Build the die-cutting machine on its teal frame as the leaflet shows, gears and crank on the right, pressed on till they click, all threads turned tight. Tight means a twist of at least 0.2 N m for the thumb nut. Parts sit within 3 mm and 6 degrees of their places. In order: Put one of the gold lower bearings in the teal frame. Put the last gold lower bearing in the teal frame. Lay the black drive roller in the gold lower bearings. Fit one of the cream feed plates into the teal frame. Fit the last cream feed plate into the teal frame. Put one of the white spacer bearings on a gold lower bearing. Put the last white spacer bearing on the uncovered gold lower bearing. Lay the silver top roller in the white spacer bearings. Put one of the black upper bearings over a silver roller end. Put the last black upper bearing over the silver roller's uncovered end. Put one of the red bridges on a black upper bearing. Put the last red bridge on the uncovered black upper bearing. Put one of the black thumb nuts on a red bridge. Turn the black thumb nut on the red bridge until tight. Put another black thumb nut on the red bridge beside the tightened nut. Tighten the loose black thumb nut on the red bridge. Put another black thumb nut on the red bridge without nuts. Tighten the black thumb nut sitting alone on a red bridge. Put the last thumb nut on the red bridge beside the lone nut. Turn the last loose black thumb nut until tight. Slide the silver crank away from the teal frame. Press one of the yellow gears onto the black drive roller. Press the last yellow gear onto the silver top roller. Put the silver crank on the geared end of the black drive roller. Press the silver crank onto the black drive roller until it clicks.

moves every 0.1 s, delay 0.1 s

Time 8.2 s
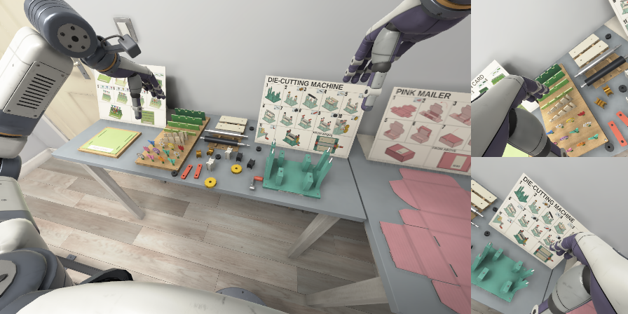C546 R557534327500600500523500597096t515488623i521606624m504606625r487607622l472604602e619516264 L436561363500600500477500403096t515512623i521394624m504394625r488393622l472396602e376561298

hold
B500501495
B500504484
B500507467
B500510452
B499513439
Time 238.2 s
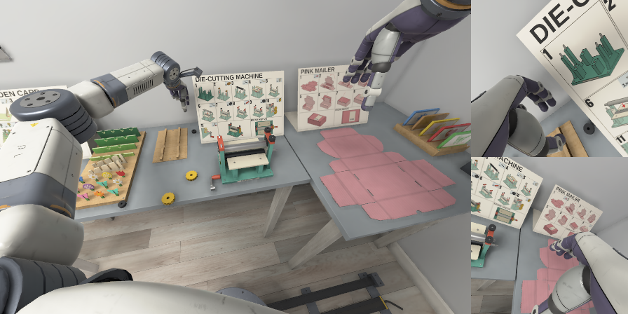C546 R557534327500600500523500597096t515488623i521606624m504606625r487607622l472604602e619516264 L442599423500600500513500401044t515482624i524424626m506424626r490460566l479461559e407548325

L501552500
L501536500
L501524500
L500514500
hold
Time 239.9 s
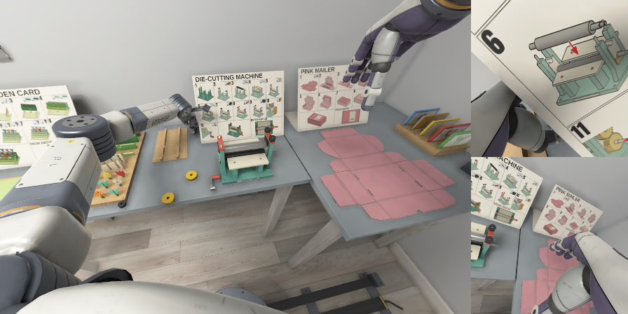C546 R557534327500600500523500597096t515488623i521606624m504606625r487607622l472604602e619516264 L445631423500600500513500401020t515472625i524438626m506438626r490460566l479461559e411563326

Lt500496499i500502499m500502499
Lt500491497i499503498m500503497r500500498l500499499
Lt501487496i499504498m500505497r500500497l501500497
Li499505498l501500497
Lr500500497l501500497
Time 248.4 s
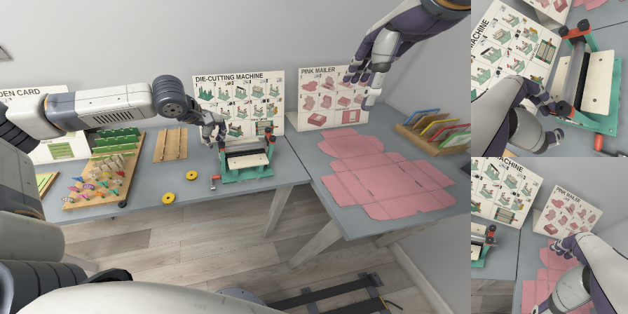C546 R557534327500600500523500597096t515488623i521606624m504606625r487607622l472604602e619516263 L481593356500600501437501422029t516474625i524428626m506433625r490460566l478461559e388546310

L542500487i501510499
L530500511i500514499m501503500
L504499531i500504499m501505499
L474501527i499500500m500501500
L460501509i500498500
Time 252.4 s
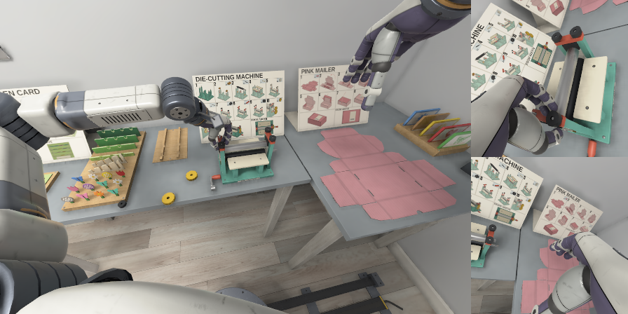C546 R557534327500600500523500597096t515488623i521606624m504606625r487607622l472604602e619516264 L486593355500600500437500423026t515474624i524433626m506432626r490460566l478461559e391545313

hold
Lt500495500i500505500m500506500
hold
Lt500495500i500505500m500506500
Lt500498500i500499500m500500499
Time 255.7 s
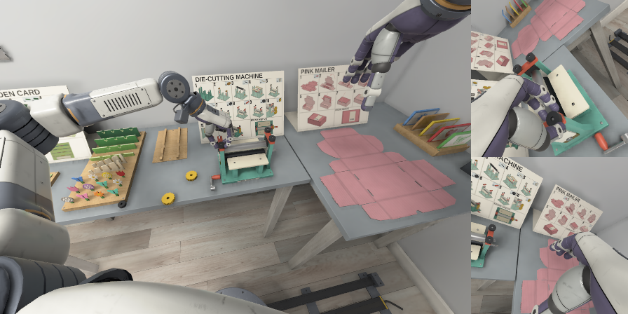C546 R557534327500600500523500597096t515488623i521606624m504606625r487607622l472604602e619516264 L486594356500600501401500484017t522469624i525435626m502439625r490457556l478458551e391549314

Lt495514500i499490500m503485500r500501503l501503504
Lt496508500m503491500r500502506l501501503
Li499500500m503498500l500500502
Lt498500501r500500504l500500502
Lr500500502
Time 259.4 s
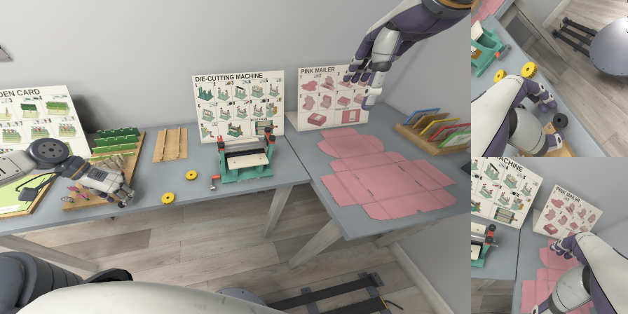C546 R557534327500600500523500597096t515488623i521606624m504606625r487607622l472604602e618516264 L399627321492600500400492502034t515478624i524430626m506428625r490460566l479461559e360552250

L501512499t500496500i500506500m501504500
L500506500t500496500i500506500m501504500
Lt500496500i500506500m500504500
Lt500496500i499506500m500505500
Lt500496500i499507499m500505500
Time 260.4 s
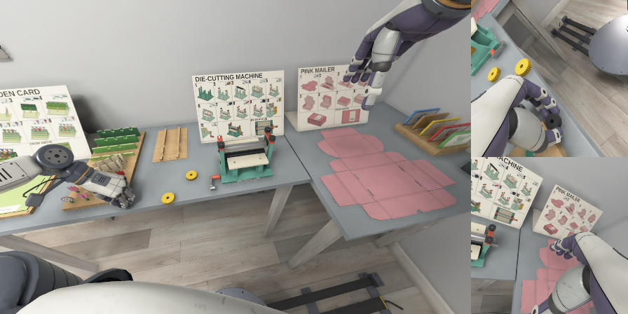C546 R557534327500600500523500597096t515488623i521606624m504606625r487607622l472604602e618516264 L399631320492600500400492502018t515472624i524441626m506437625r490460566l479461559e360552251

L500475500t501488497i498508498r500500497l501500497
L500457500r500500497l501500498
L502445501l500500498e499502489
L513442507500499500500r500500497l500500498e500504501
L527448515500497500500e500503517
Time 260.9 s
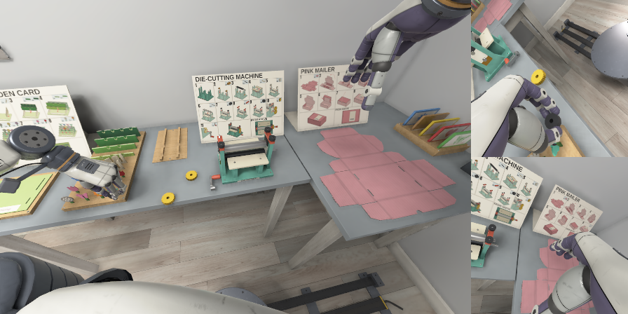C546 R557534327500600500523500597096t515488623i521606624m504606625r487607622l472604602e618516264 L400612321492600501400492502017t515471624i524441626m506438625r491460561l479461555e360552247

L542465524499496500500r499500497l500499498e501500534
L552480530499496500500e503499546
L558489533500496500500t502490498i499507498m500504499r500499498l500499498
L560491534500495500500t501492498i499506498m500503499
L559491533500495500500r500499499l500499499
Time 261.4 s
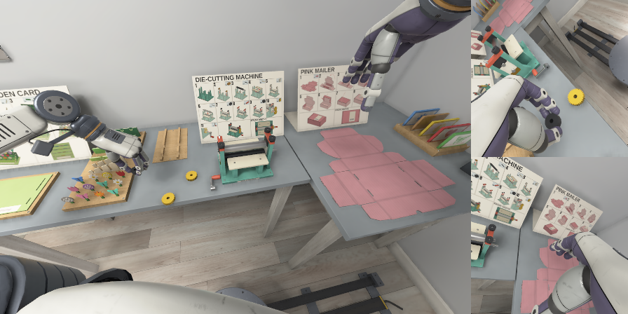C546 R557534327500600500523500597096t515488623i521606624m504606625r487607622l472604602e619516264 L423599333492600500400492495017t515471624i524441626m506438625r490459558l479460552e361553264

L559491533500495499500t501490498r499499499
L559492533501495499500t502488497i499507497m500504498
L559492533501495500500r500499499
L559491533501495500500r500498499
L559490533501495500500e538492551
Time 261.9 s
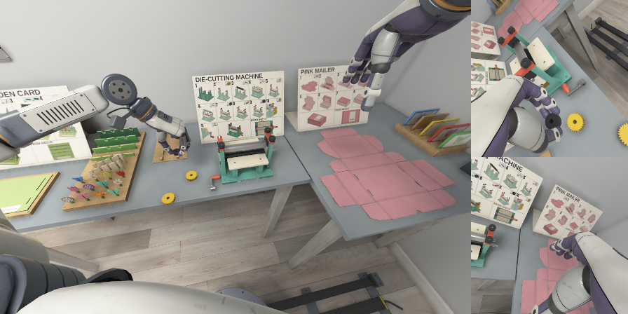C546 R557534327500600500523500597096t515488623i521606624m504606625r487607622l472604602e619516264 L453595350491600499401491487017t515471624i525441626m506438625r490458556l478459551e372552293

L557491533501495499500e541490547
L554492531501495500500
L544493525
L534494519501497500500
L522496513
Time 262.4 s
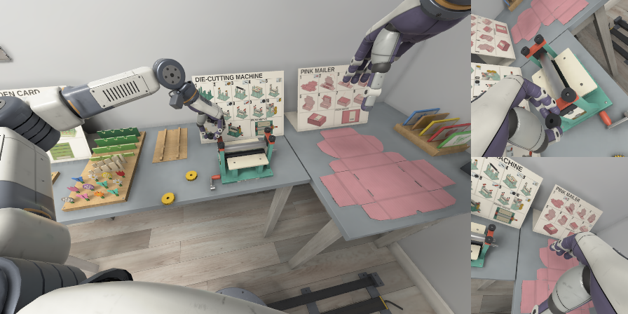C546 R557534327500600500523500597096t515488623i521606624m504606625r487607622l472604602e618516264 L479590365491600498402491480017t515471624i525441626m506438625r490457556l478459551e392548315

L513498509t502492498i498505498m500503499
L506499504
hold
L500500500i499506499
L500500500
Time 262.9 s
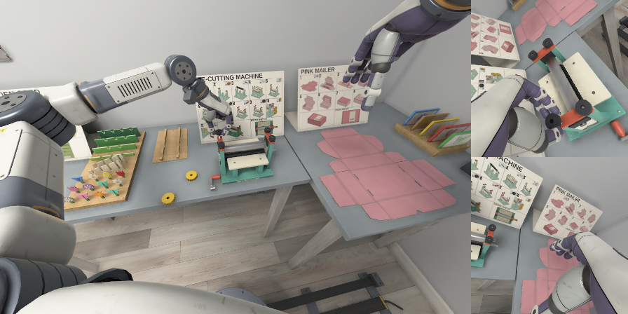C546 R557534327500600500523500597096t515488623i521606624m504606625r487607622l472604602e619516264 L485590368492600499403492478017t516471624i524441625m506438625r490457556l478459551e398547319

hold
hold
L500500500499499498500
L499501501497499496500
L499502501497499495500
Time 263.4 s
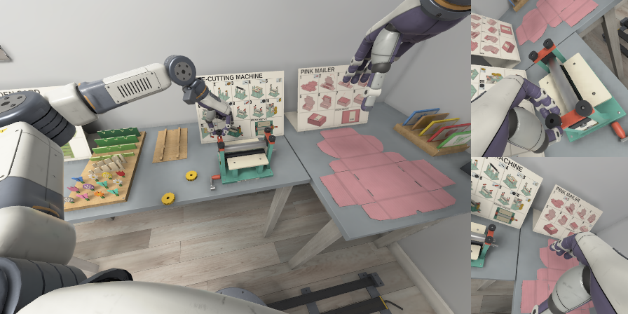C546 R557534327500600500523500597096t515488623i521606624m504606625r487607622l472604602e618516264 L485590368493600498403493478017t516471624i524441626m506438625r490457556l478459551e398548319

L499503501498500497500
L500505500
L500506500
L500506500
L500506500
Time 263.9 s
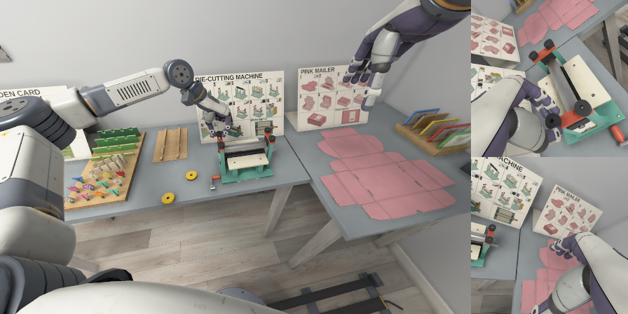C546 R557534327500600500523500597096t515488623i521606624m504606625r487607622l472604602e619516264 L485592368497600495403496478017t516471624i524441626m506438625r490457556l478459551e397550319

Lt500491498i499506498
L500502500
L500501500
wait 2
Lt500494499i499504499m500501500
Lt500499500i500501500
Lt500502500i500498500m500498500
Lt500503500i500496500m500496500
Lt500504500i500496500m500495500
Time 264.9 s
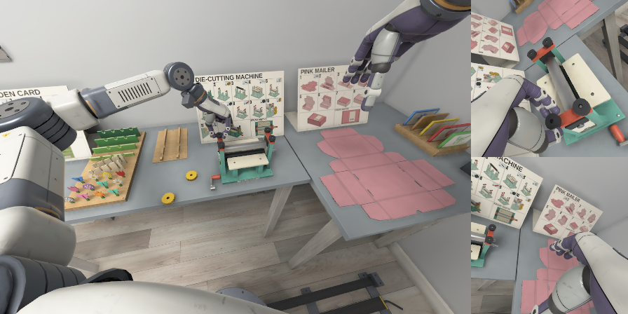C546 R557534327500600500523500597096t515488623i521606624m504606625r487607622l472604602e619516264 L485593368497600495403496478020t516473625i524440626m506436625r490457556l478459551e397550319

Li500497500m500498500
Lt500499500i500494499m500499500r500502503l500501502
Li499495499r500501503l501502505
L498499504501499500500r500502506l500501504
L493499517503496498500i500499500r500501504e497499498
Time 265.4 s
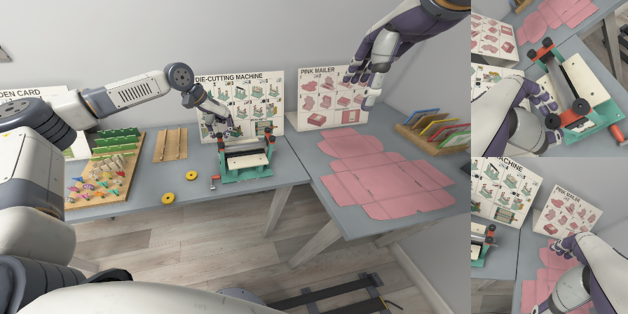C546 R557534327500600500523500597096t515488623i521606624m504606625r487607622l472604602e619516264 L485593368497600495403496478027t516474625i524432625m506433625r490458559l478460555e397550319

L487498520505494497500r500500502l500500502e492497494
L482499497504492498500i500501500r500500502
L488500470502492499500r500500502l501500502
L511499463500492499500r500500502
L529501473499493500500i501512499r500500502l500500502
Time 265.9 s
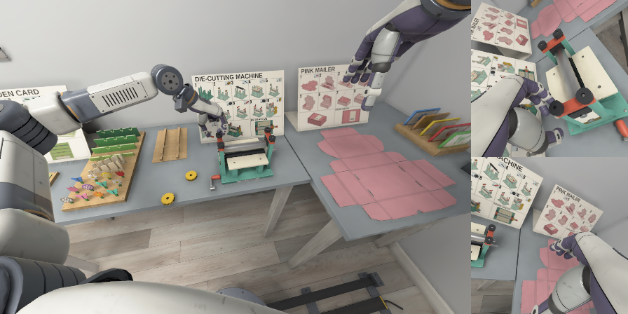C546 R557534327500600500523500597096t515488623i521606624m504606625r487607622l472604602e618516263 L480592367500600501406501466034t516474625i524420627m506431625r490459564l478460558e390549313

L531501500499494501500i499513498m501506499l500500501
L515499529500493500500i500503499m500504499r500501501
L487501535499493500500i500499500m500501500r500501501l501501501e504499503
L468502521500492500500t495496499e487499490
L468501493501492500500t490491498e475498480
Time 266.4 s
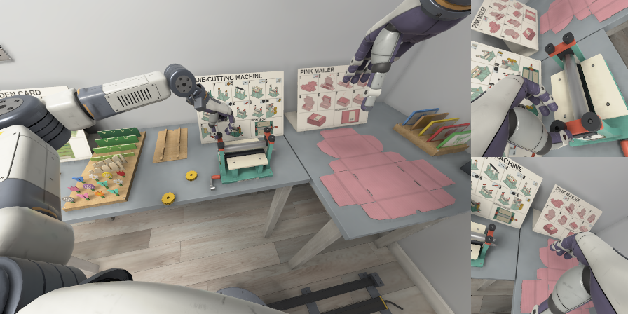C546 R557534327500600500523500597096t515488623i521606624m504606625r487607622l472604602e618516264 L484593372500600499411499454032t522480626i524433625m506433625r490460566l479461560e395549318

L488501467500493500500t496496499m500499500
L518498466501493500500t499499500
L536500479500493500500i501513498
L532500506499494500500i499514498m501504499
L508500531499493500500i500503499m501504499
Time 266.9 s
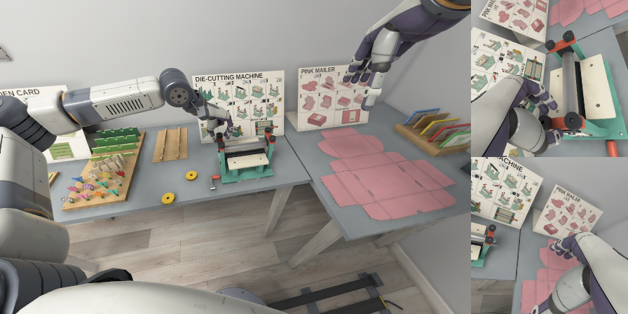C546 R557534327500600500523500597096t515488623i521606624m504606625r487607622l472604602e619516264 L488593363500600500419500442027t515474624i524433625m506430625r490460566l479461560e391547315

L479501531499492500500i500499500e499499499
L463502514500492500500e481498485
L469502487501492500500t490492499
L496501466501493500500t496496499
L525499470501492500500t499499500
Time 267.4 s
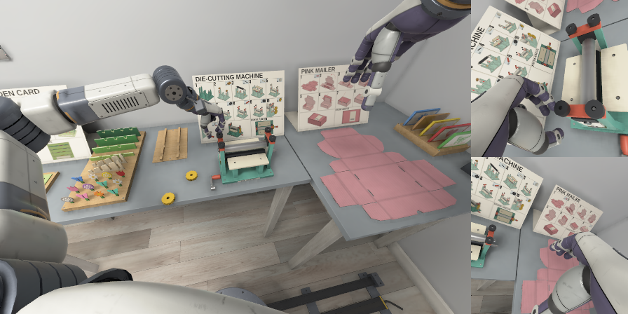C546 R557534327500600500523500597096t515488623i521606624m504606625r487607622l472604602e619516263 L479593368500600500428500431029t516474624i523427626m506433625r490460566l479461560e390547312

L540500486499494500500i501511499
L530501512498494500500t500501500i500514498
L502500532500494501500i500503500
L473501526500496500500
L461501507t496496499i500498500e475501481
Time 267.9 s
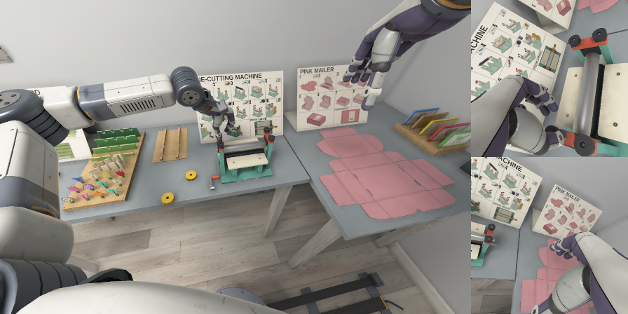C546 R557534327500600500523500597096t515488623i521606624m504606625r487607622l472604602e618516264 L487593371500600499436499423032t524480625i524434625m506432625r490460566l479461560e396546319

L471501483t490492499i500499500e474500479
L500500466t495495499i500499500e487497489
L528500473t499499500
L542501489i501511499
L531501513i500515498
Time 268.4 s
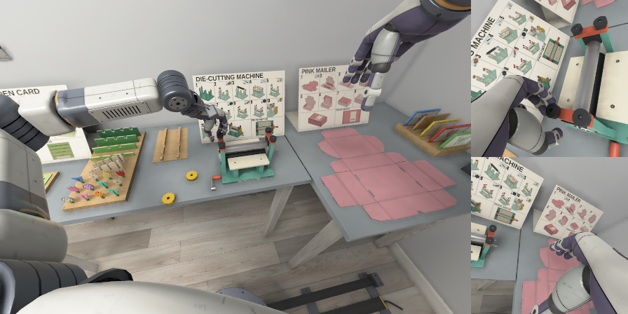C546 R557534327500600500523500597096t515488623i521606624m504606625r487607622l472604602e619516263 L485593364500600501438501421032t515473624i524427626m505427626r490460566l479461560e390546312

L501499531i500504499
L472501525i500499500
L460501506
L471501483t487493499e474500479
L500500467t495496499e489496490
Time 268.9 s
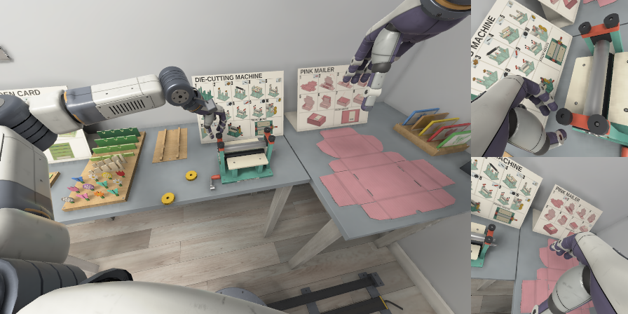C546 R557534327500600500523500597096t515488623i521606624m504606625r487607622l472604602e619516264 L479593371500600500437500422028t517476625i524433625m506432625r490460566l479461560e392547315

L529499474t499499500
L543501489i501511498
L531500513i500515498m501502500
L500500531i500503499
L471501525t501500500i500499500
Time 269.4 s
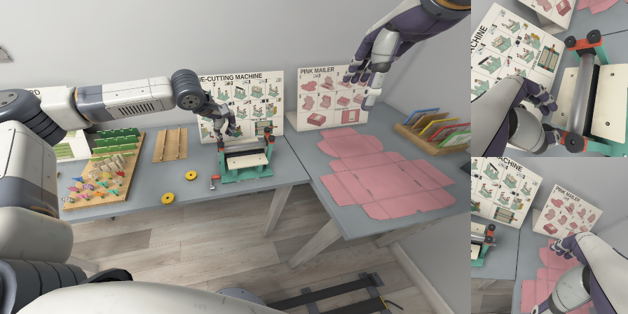C546 R557534327500600500523500597096t515488623i521606624m504606625r487607622l472604602e618516264 L489593368500600500437500422026t515474625i523435625m506432625r490460566l479461560e395546318

L459501507i500498501
L471501483t490494500e474500479
L501501467t494496499e489495490
L529500473t498499500
L542501489
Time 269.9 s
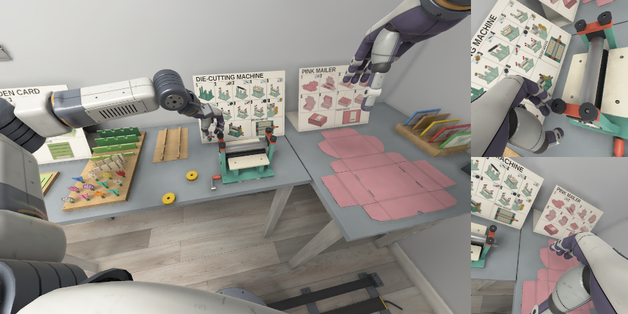C546 R557534327500600500523500597096t515488623i521606624m504606625r487607622l472604602e619516263 L481593365501600501438501422033t515473624i522419627m506432625r490460566l479461560e389546311

L530500513i500514498
L500499532i500503499
L472501526t501500500
L460502507t496497499i500498500
L471502483t487493499
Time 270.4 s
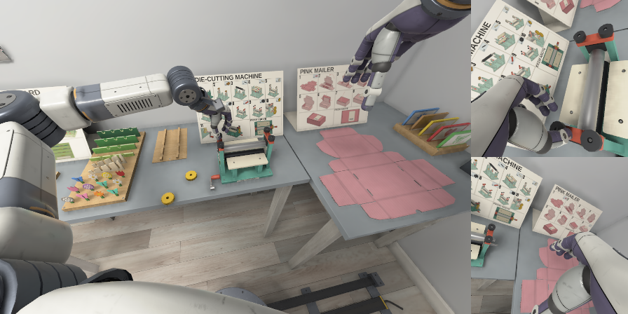C546 R557534327500600500523500597096t515488623i521606624m504606625r487607622l472604602e618516264 L483593372500600499437499422033t524480626i524434625m506432626r490460566l479461560e395546318

L500501467t494495499
L529499473t499499500e512493509
L543500489t501500500i501510499
L530500513i501514498
L501500531i500504500m501504499
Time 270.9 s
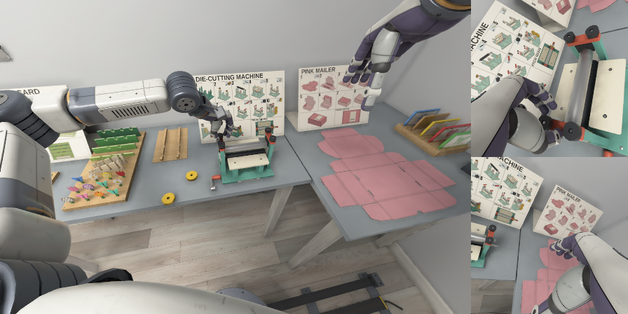C546 R557534327500600500523500597096t515488623i521606624m504606625r487607622l472604602e618516264 L489593364500600500437500422027t515473624i523432625m506431626r490460566l479461560e393545316

L471501526i500499500
L459501507
L471501483t487493499
L498501468
L521500480t499499500m500499500e508495506
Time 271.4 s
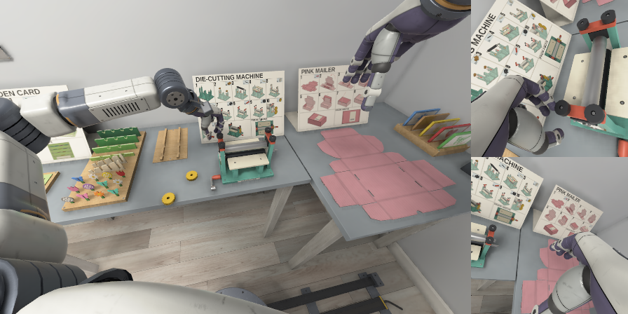C546 R557534327500600500523500597096t515488623i521606624m504606625r487607622l472604602e619516263 L479593367500600500438501422029t515474624i523427626m506433625r490460566l479461560e390547312

L530500495i501509499
L520500502i502515499
L504500504i501509499
Li501501500
L496501503i501498500m500501500
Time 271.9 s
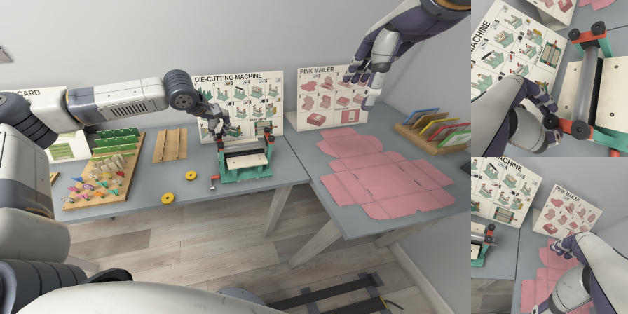C546 R557534327500600500523500597096t515488623i521606624m504606625r487607622l472604602e618516264 L484593367500600500437500422025t514474625i523436625m506432626r490460566l479461560e392546316

hold
hold
Li500499500
hold
Lt501494500i500504500m500505500
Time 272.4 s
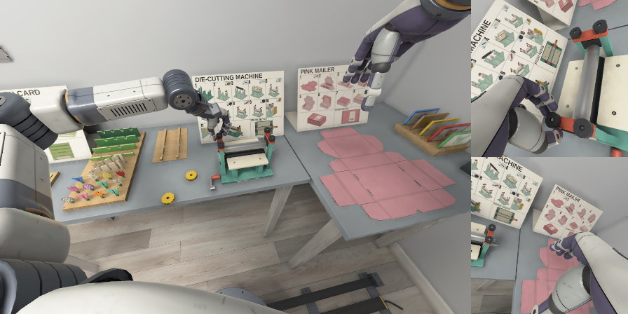C546 R557534327500600500523500597096t515488623i521606624m504606625r487607622l472604602e618516264 L484593368500600500437500422026t514474625i524433625m506433625r490460566l479461560e392546315

hold
Lt500494500i500505500m500506500
Lt500497499i499501500m500502499
Lt502481493i498508497m500509496r500500498l500499498
Lt504469487i498514495m499514493r500500497l501500497
L500500500500502500500t504471488i498514495r500500497l501500497
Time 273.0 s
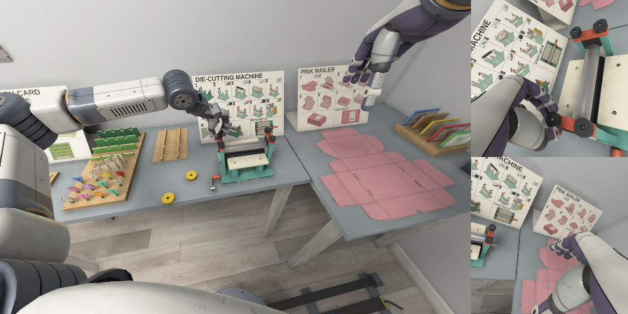C546 R557534327500600500523500597096t515488623i521606624m504606625r487607622l472604602e619516264 L484594368500600500437500422016t515468624i524436625m506437625r490460565l479461559e392546315

L501500500500509500500t504471488i498514495m500514494r500500497l501500497
L501500500500516500500i497514495r500500497
L501500500500520500500t503470487i497515495m500515494r500500497l500500498
L501500499500520500500t503466484i497517494m499516493r500500497l500500498
L502500498500520500500t502462480i497519492m499517491l500500498
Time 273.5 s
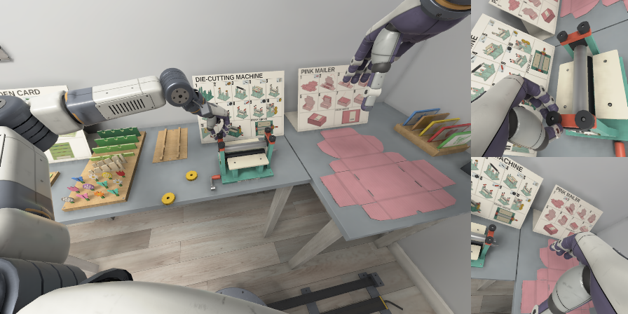C546 R557534327500600500523500597096t515488623i521606624m504606625r487607622l472604602e619516264 L484594368500600500422500438015t518467624i523437625m506439625r490460560l479461555e392547315

L502500498500521500500i497520492r500499497l500499498
L502500498499521499500t499462480
L502500497499521499500t497463481l500499499
Re500500500 L503499497500521500500i498521492r500499499l500499499e506502505
L503499496500520500500
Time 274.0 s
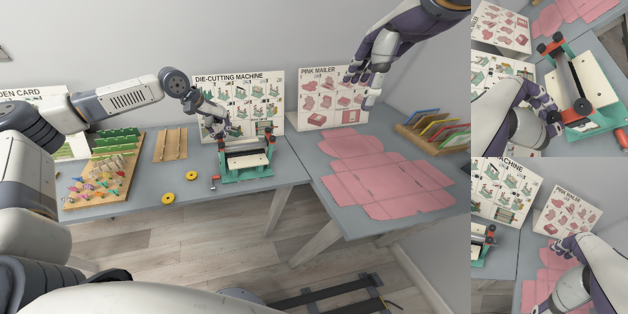C546 R557534327500600500523500597096t515488623i521606624m504606625r487607622l472604602e619516264 L484594368501600500405501468013t522466624i523436625m505441624r490459557l479460552e393550315

L503499496500515500500t494463481m500514493r499499499l500499499
L502499496500511500500
L502499496500508500500
L502499496499508500500t492464481m502514493r500498499
L503499497499508500500
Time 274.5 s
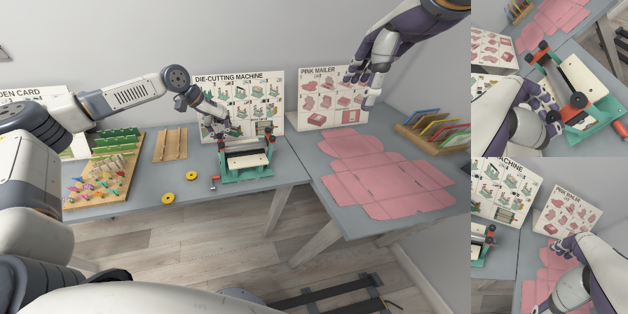C546 R557534327500600500523500597096t515488623i521606624m504606625r487607622l472604602e619516264 L484594368501600500401501487011t522465624i525436625m503441624r490458556l478458551e395551317

L503499496500508501500
L500499498500498500500t490464481
hold
hold
hold
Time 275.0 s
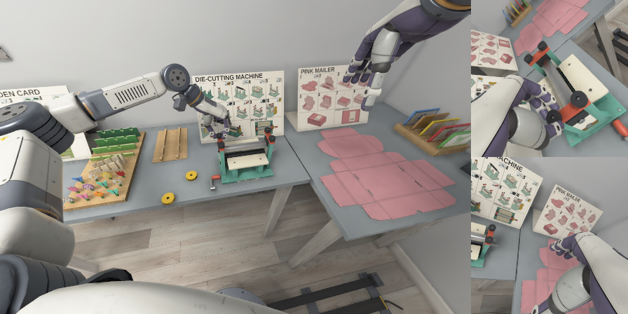C546 R557534327500600500523500597096t515488623i521606624m504606625r487607622l472604602e619516264 L483594368501600500401501488012t521465624i526436625m505440625r490457555l478458551e395552318

Lt490464481m500516492
Lt496478491i497513495m500510495
L501500499t498496499i499502499m500502499
Lt500502500i500498500m501498500
Lt499503500i500496500m501496500
Lt498508500i500494500m501493500r500501501l500501501
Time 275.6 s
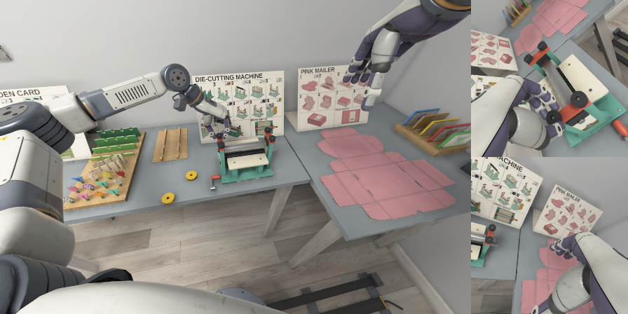C546 R557534327500600500523500597096t515488623i521606624m504606625r487607622l472604602e619516264 L484594368501600500401501489015t522467624i526435625m505439625r490457555l478458551e395552318

Lt495508500i499495500m501493500r500501502
Lt495506500i498499500r500502506l501502505
Lt496502500m501499500r500501504l501501504
Li499502500r500501507
L500499500l500500502
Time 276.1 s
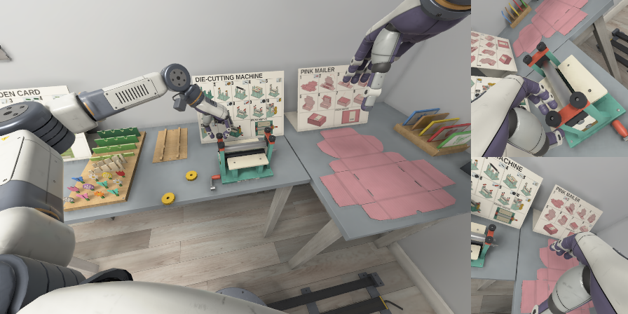C546 R557534327500600500523500597096t515488623i521606624m504606625r487607622l472604602e619516264 L484594368501600500401501489030t517476624i524430625m506430625r490459560l478460555e396552318

L500494499t499499500r500501504
L500482499500498500500l500500502
L498477497500492499500r500500501
L497483492499481498500l500500502
L495494488498472497500
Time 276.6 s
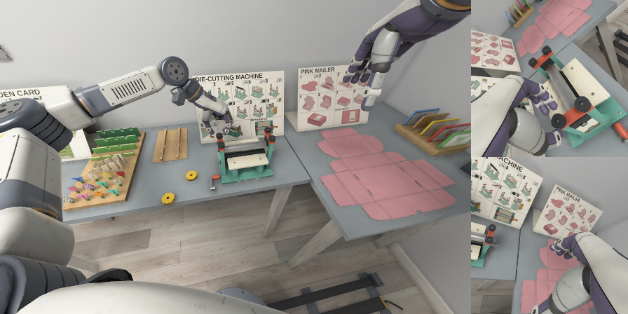C546 R557534327500600500523500597096t515488623i521606624m504606625r487607622l472604602e618516264 L484588368501600500401501485029t515475624i524431625m507431625r490460566l478460558e395550317

L494498486497467497500l501500501e478491481
L494500486497466496500e482492483
L495500486497466496500e485492485
L495501486497466496500
L495500485497465496500l500501501
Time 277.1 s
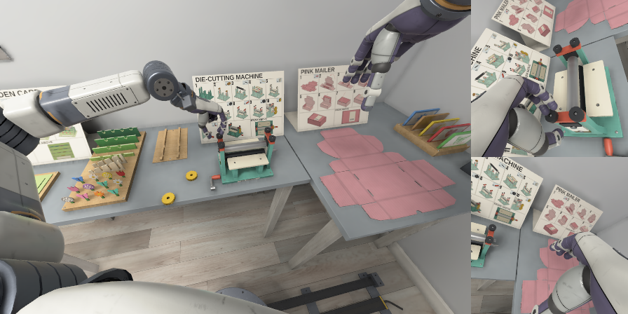C546 R557534327500600500523500597096t515488623i521606624m504606625r487607622l472604602e619516264 L481587361507600498423504436029t515475624i524431625m507431625r490460566l479460559e385546309

L495500485497466496500
L495500486497466496500
L495500486497466497500
L495500485496465497500
L496508486497467497500e511495511
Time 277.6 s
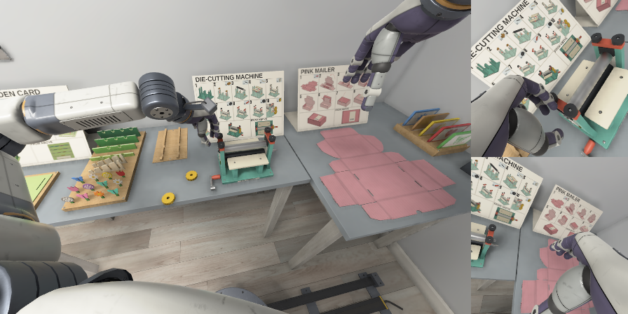C546 R557534327500600500523500597096t515488623i521606624m504606625r487607622l472604602e619516264 L479587354515599500473504404029t515475624i524431625m507431625r490460566l479461560e384545307

L496527488497471497500
L497546491497478498500
L498561495498488499500
L499564498e506525507
L500555500
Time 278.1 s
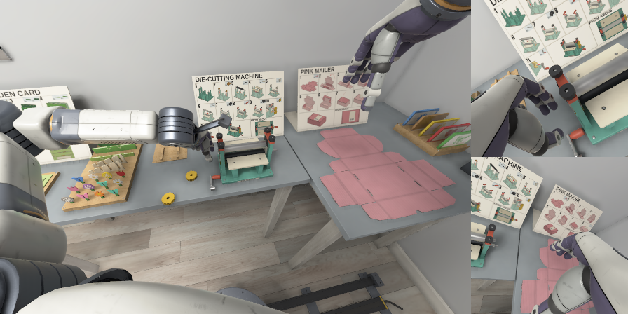C546 R557534327500600500523500597096t515488623i521606624m504606625r487607622l472604602e619516264 L477602348519598503516500401029t515475624i524431625m507431625r490460566l479461560e389550313

L500540500500500500500
L500526499
L500516500
L500508500
hold
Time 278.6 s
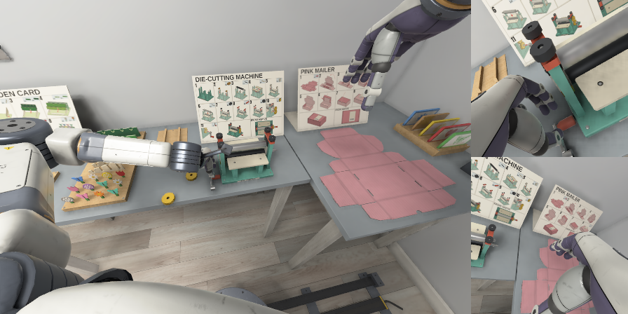C546 R557534327500600500523500597096t515488623i521606624m504606625r487607622l472604602e619516264 L477621348519598503517500401029t515475624i524431625m507431625r490460566l479461560e390558314

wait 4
L501499500
hold
hold
hold
L503508501
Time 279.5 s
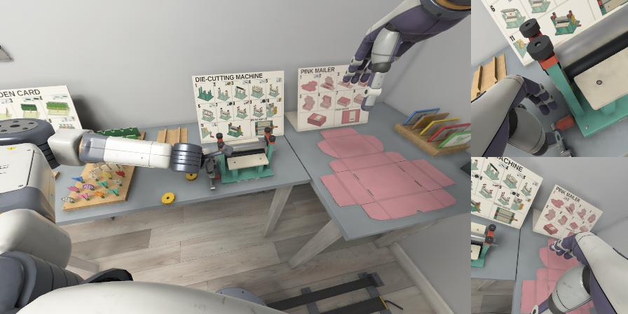C546 R557534327500600500523500597096t515488623i521606624m504606625r487607622l472604602e618516264 L477622348519598503516500401029t515475624i524431625m507431625r490460566l479461560e390558314

L507515502
L507519502500499500500
L505518502e509506506
L503516501
L501511500
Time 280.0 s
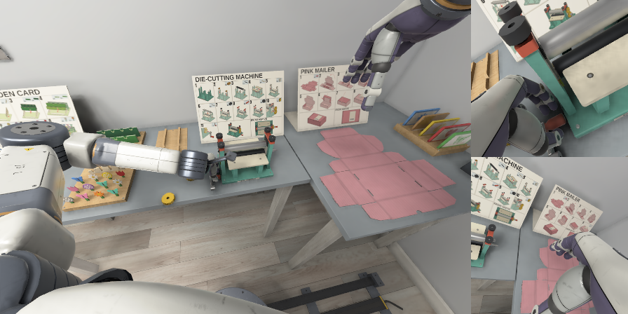C546 R557534327500600500523500597096t515488623i521606624m504606625r487607622l472604602e618516264 L480629349519598503517500401029t515475624i524431625m507431625r490460566l479461560e394561316

L500506500
hold
hold
Lm500499501
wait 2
Lt500495500i500506500m500505500
Lt500498500i500501500m500501500
Lt501488497i499506498m499506498r500500498l500499498
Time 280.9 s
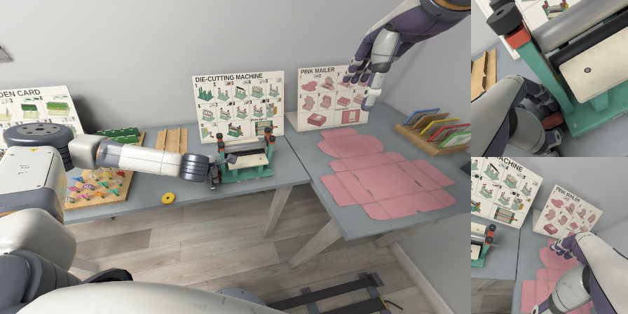C546 R557534327500600500523500597096t515488623i521606624m504606625r487607622l472604602e619516264 L480631349519598504517500402024t515472624i524434625m507433625r490460566l479461560e395562317

Lt502478493i498510497m499511496r500500497l501500497
Lt503472489i498514496m499514495r500500497l501500497
Lt502478491r500500497l501499497
L499499500t502477491i498513496m500512496r500500497l501500497
L494494501i498514495m500512495r500500497l500500498
